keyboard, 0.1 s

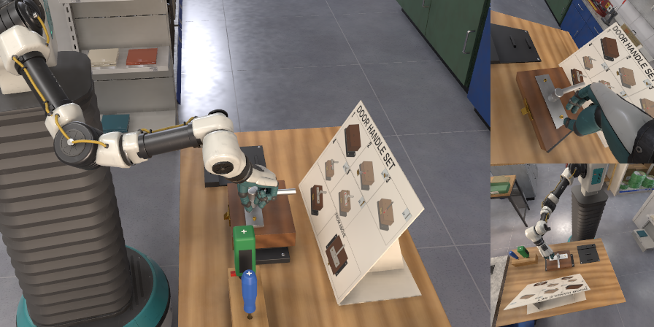R 8 878 1017, -2 100 -3, 77 3 64, 15, tips 15 32 125, 24 62 125, 7 62 126, -10 40 66, -21 39 59. Base. Camera 1010, -1 60 80, 100 1 0

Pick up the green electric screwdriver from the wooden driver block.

> r1 z4 thumb 0 -5 0 index 0 6 0 middle 0 6 0
